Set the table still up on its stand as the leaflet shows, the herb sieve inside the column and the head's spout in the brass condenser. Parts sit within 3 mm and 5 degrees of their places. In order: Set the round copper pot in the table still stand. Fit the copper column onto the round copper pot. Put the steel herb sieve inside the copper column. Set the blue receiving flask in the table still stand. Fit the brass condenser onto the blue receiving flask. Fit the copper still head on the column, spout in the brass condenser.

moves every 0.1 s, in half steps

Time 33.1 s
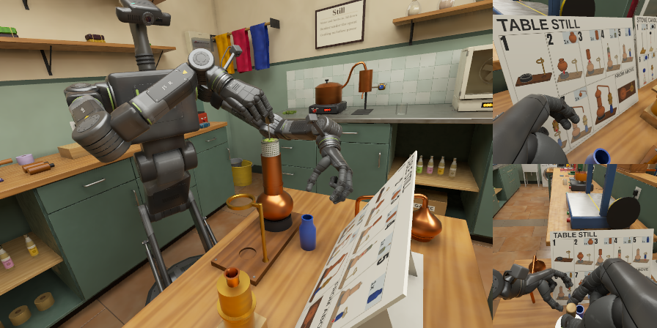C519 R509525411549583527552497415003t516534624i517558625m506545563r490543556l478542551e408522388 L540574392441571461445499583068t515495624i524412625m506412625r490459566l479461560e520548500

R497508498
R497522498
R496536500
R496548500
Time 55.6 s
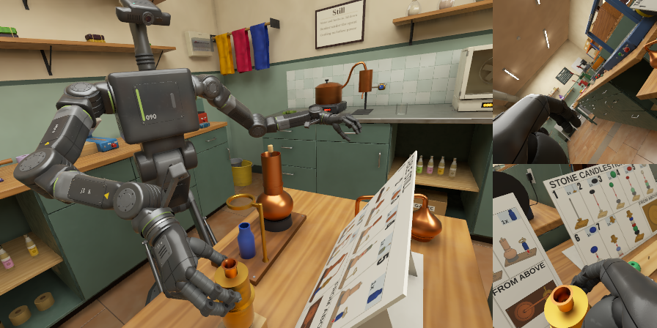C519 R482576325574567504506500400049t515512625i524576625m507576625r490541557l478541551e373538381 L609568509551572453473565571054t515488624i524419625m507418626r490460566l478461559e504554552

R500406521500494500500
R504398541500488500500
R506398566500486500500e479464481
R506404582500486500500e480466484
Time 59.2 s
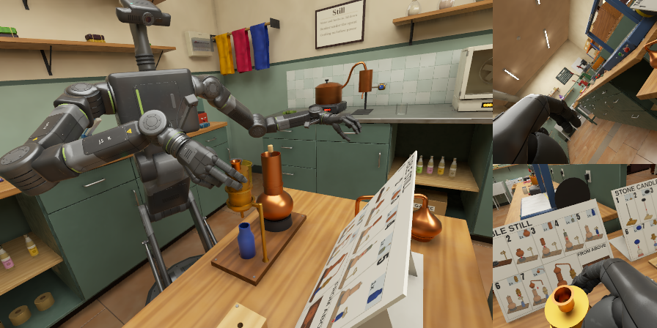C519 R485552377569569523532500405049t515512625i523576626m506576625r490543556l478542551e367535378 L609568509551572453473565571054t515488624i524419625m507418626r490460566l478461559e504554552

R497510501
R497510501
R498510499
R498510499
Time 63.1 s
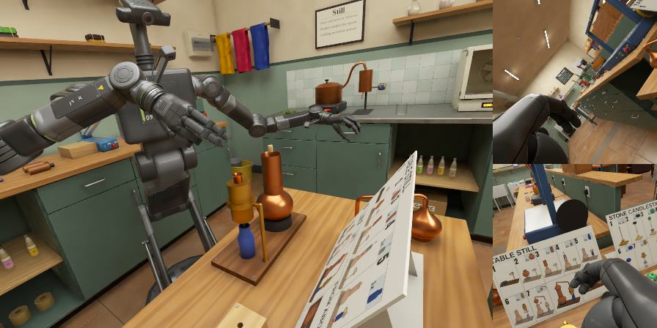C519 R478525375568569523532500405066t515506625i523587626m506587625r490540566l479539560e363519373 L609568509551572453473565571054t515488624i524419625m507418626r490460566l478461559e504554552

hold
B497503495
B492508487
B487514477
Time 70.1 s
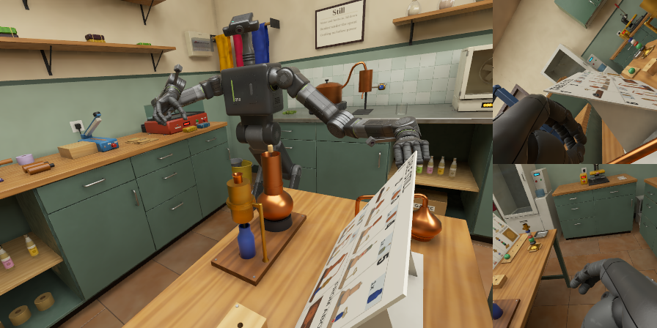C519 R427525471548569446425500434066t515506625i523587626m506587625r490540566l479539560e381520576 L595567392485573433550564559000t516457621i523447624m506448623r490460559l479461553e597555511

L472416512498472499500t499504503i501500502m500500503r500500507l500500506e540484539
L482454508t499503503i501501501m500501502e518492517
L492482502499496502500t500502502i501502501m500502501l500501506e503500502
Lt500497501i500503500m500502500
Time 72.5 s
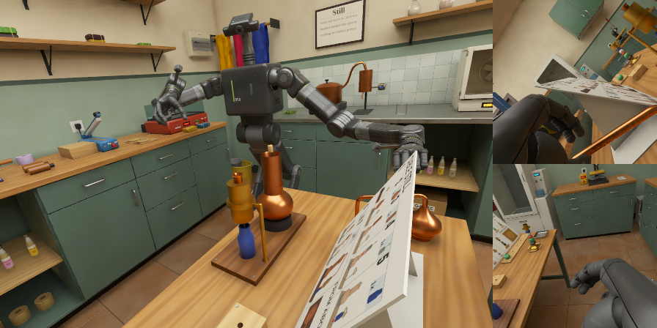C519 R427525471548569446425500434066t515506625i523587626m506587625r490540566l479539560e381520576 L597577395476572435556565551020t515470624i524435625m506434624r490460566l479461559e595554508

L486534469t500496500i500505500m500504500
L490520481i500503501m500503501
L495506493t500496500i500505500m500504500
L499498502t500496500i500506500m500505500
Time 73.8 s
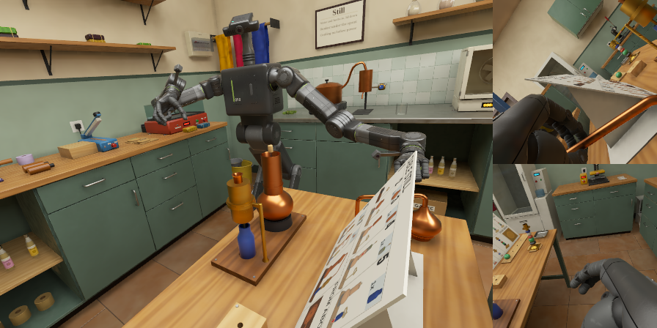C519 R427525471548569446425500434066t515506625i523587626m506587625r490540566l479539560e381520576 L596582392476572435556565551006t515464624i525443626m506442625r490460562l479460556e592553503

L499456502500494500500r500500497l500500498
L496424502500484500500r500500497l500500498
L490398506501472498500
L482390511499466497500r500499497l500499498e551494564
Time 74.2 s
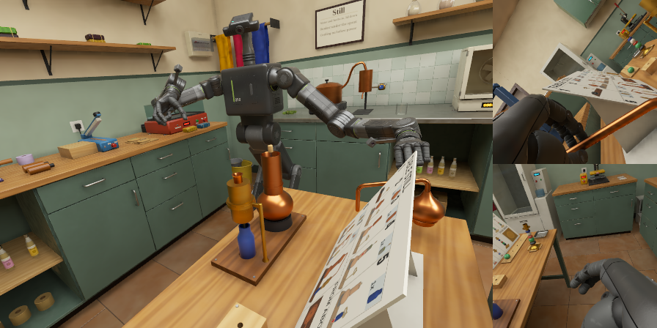C519 R427525471548569446425500434066t515506625i523587626m506587625r490540566l479539560e381520576 L595568392485573434550564559006t515465624i525444626m506443625r491460559l479460553e596554509

L471394513498466499500e554480554
L463404516497468501500e530488536
L454410515497470501500t503479492r499499499l500499499e502508517
L449418517497470501500e470530499
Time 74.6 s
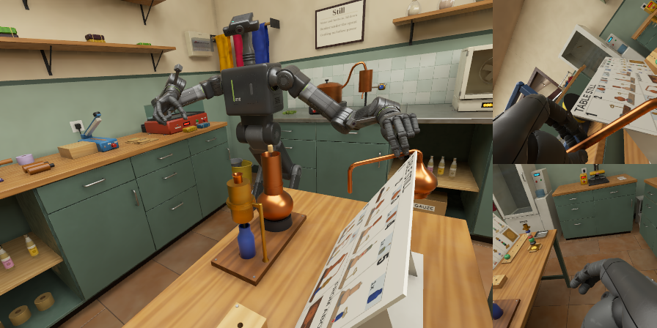C519 R427525471548569446425500434066t515506625i523587626m506587625r490540566l479539560e381519576 L589551394500573431537564567006t515465624i525444626m506443625r490459557l478459552e603553517

L441422519500468500500
L426422520500462500500r500498499
L414424522500458500500
L400428521498456499500
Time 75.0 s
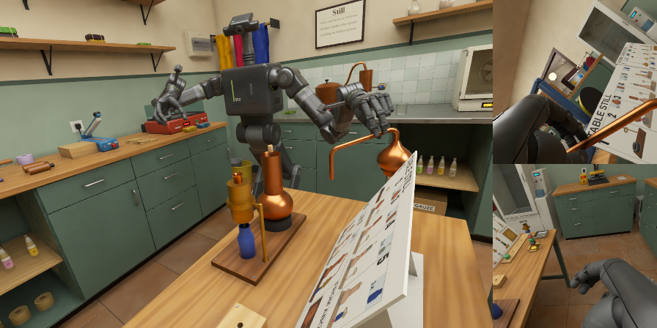C519 R427525471548569446425500434066t515506625i523587626m506587625r490540566l479539560e381520576 L575537398516573433519564575006t515465624i525444626m506443625r490457556l478459551e589562511

L397430519498456499500
L393434514499458497500
L391436509499458497500
L390438506499458497500
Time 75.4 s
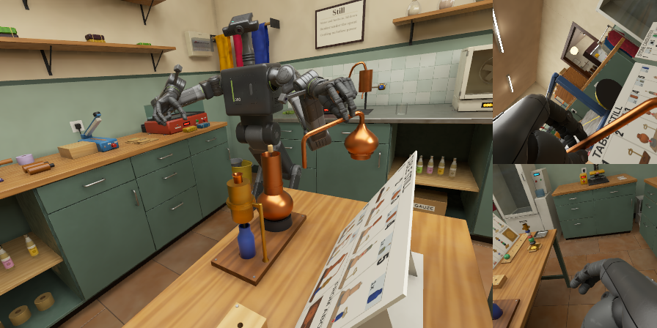C519 R427525471548569446425500434066t515506625i523587626m506587625r490540566l479539560e381520576 L555525400535572440498564577006t515465624i525444626m506443625r490457556l478459551e566564497

L389440505498456499500
L390442503500458500500
L390442503501458498500
L387442504499458497500
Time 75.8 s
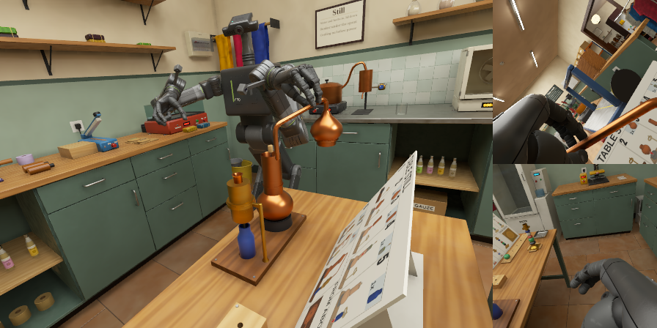C519 R427525471548569446425500434066t515506625i523587626m506587625r490540566l479539560e381520576 L534515401551572453477564573006t515465624i525444626m506443625r490457556l478459551e540555484

L387446504499458497500
L387450504499460497500
L389456505498460499500
L396472509498462499500
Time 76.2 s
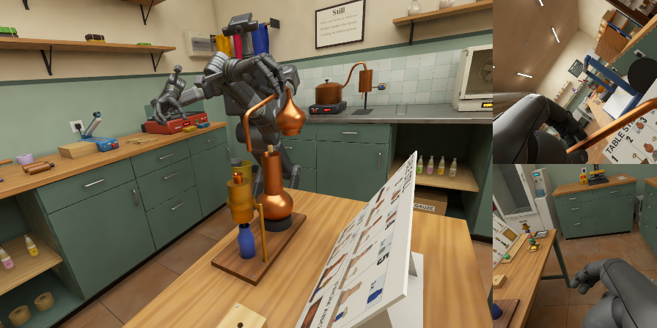C519 R426525471548569446425500434066t515506625i523587626m506587625r490540566l479539560e381520576 L512507402562571468458565564006t515465624i525444626m506443625r490457556l478459551e517538479

L414496508500468500500
L445526507501476498500
L473548503500484500500
L493554500500492500500
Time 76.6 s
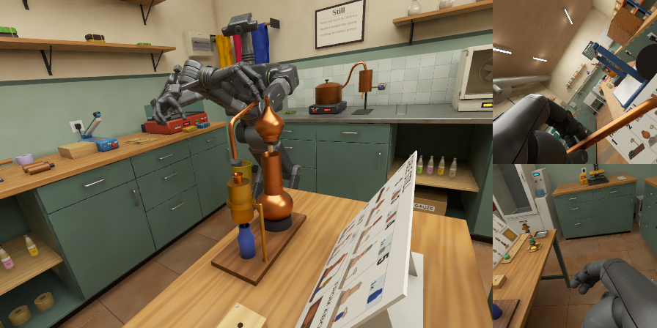C519 R426525471548569446425500434066t515506625i523587626m506587625r490540566l479539560e381519576 L502512403567571478450565556006t515465624i525444626m506443625r490457556l478459551e506528480

L500542500
L503522502i497512495
hold
hold
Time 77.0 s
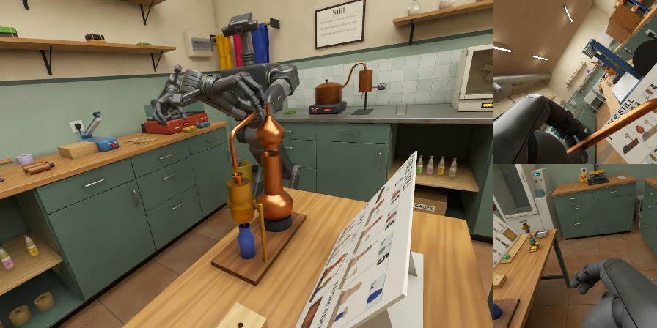C519 R426525471548569446425500434066t515506625i523587626m506587625r490540566l479539560e381520576 L502517403567571478449565556006t515465624i525444626m506443625r490457556l478459551e506531481

hold
hold
hold
L503496502
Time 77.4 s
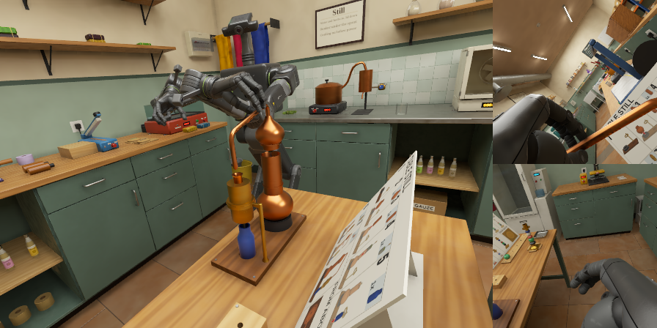C519 R426525471548569446425500434066t515506625i523587626m506587625r490540566l479539560e381520576 L502517403567571478449565557006t515465624i525444626m506443625r490457556l478459551e506531481

hold
hold
hold
L502498501500498500500
L502502501500496500500
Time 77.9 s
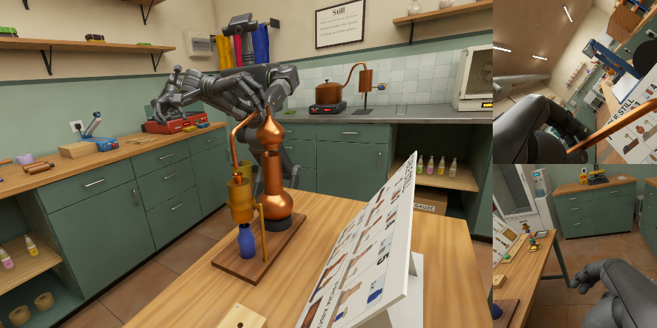C519 R426525471548569446425500434066t515506625i523587626m506587625r490540566l479539560e381520576 L503517403567571478449565556006t515465624i525444626m506443625r490457556l478459551e506531481

L500504500500494500500
L500506500
L500506500500496500500t504479492
L501510503
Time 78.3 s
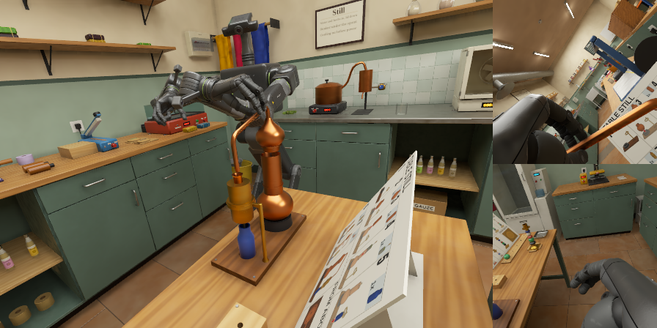C519 R426525471548569446425500434066t515506625i523587626m506587625r490540566l479539560e381520576 L502519402568571481448565555006t515465624i525444626m506443625r490457556l478459551e505530481

L501510503
L501510503
L501508503
L501508503
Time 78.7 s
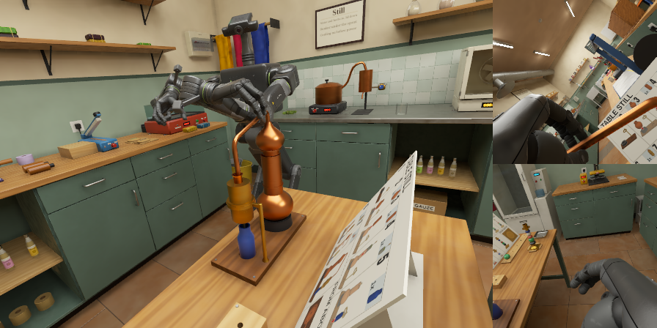C519 R426525471548569446425500434066t515506625i523587626m506587625r490540566l479539560e381520576 L502521403568571481447565555006t515465624i525444626m506443625r490457556l478459551e505531481

L502508504
L501508503
L501510503
L502510501
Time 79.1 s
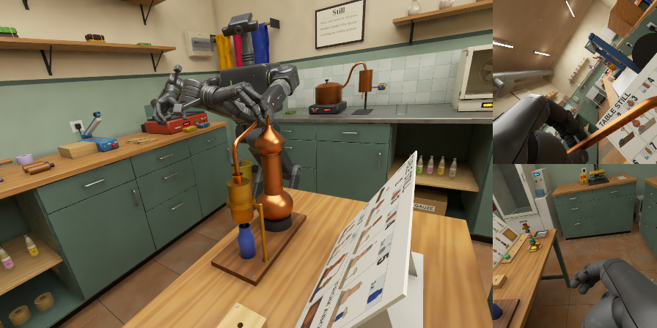C519 R426525471548569446425500434066t515506625i523587626m506587625r490540566l479539560e381520576 L502523403568571481447565555006t515465624i525444626m506443625r490457556l478459551e505532482

L503508502
hold
L501500503
hold
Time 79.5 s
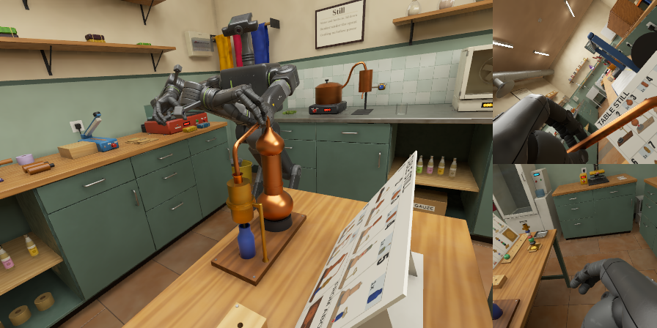C519 R426525471548569446425500434066t515506625i523587626m506587625r490540566l479539560e381520576 L502524403568571481447565555006t515465624i525444626m506443625r490457556l478459551e506532482

hold
Lt503481493m500507496
Lt501491497i498505498m500503498
Lt500501500i500499500m499500500
Lm500499500
L503498502t500502500i500499500m500499500
Lt500502500i500498500m500498500
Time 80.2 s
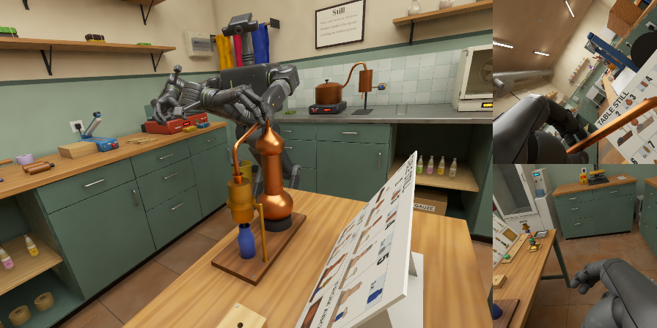C519 R426525471548569446425500434066t515506625i523587626m506587625r490540566l479539560e381520576 L502525403568571481447565555011t515467624i525442626m506441625r490457556l478459551e506532482

Lt500504500i500496500m500496500
L500494504t500505500i500492500m500494500r500502504l500501502
L486478508i499494500r500501503l500502505
L475458515t500502500r500502507l500501504
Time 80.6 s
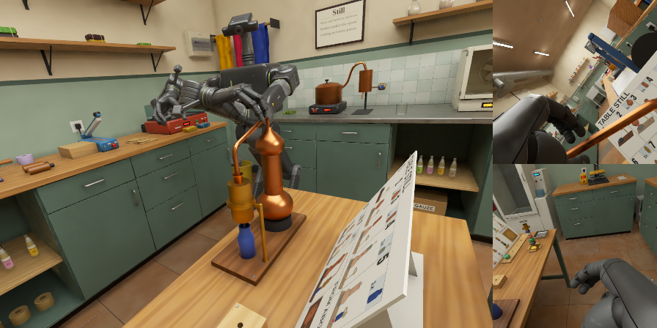C519 R426525471548569446425500434066t515506625i523587626m506587625r490540566l479539560e381520576 L501523403568571481447565555022t515472624i524435626m506435625r490458559l478460554e505532482

L481440528r500500504
L503434539r500500504l501500502
L540438551r500500502
L570448559r500500502l500500502
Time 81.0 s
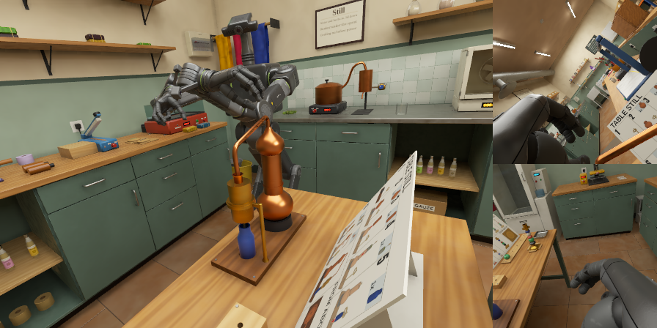C519 R426525471548569446425500434066t515506625i523587626m506587625r490540566l479539560e381519576 L503511411568571481447565555022t515472624i524435626m506435625r490459564l479460557e505531482

L587468569r500500502l500500502
L586486575r500500502e546566513
L569496584r500501501e521568531
L549498586501498498500r500501501l500501501e502560540
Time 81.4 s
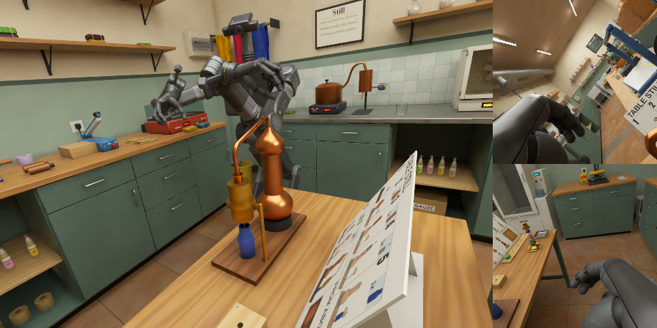C519 R427525471548569446425500434066t515506625i523587626m506587625r490540566l479539560e381519576 L518508425567571480447565555022t515472624i524435626m506435625r490459566l478460559e513543484

L529498574e494542534
L516496556e491526527
L508496530l501500500e490512517
L504498514
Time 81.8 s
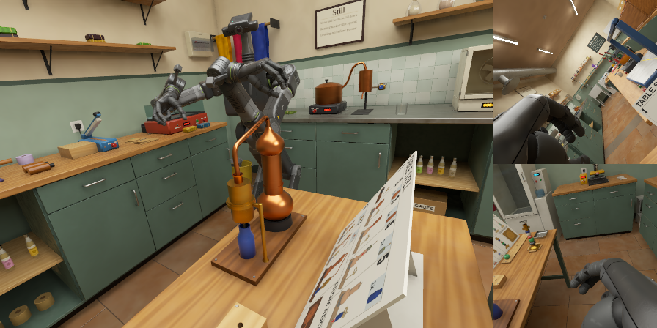C519 R426525471548569446425500434066t515506625i523587626m506587625r490540566l479539560e381519576 L521508435568571481447565555023t515472624i524435626m506435625r490460566l479461559e512550490

hold
hold
L502498501
hold
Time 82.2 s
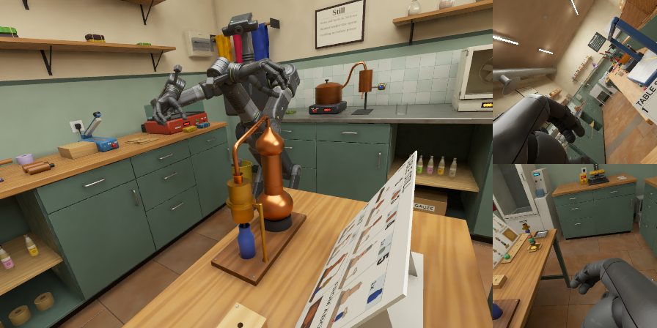C519 R426525471548569446425500434066t515506625i523587626m506587625r490540566l479539560e381519576 L521508435568571481447565555023t515472624i524435626m506435625r490460566l479461559e512550490

hold
hold
hold
hold
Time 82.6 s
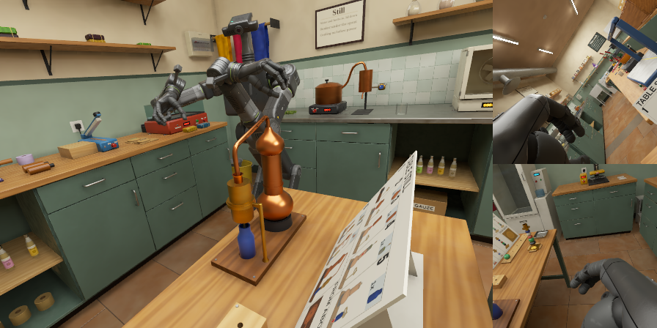C519 R426525471548569446425500434066t515506625i523587626m506587625r490540566l479539560e381519576 L521508435568571481447565555023t515472624i524435626m506435625r490460566l479461559e512550490

done
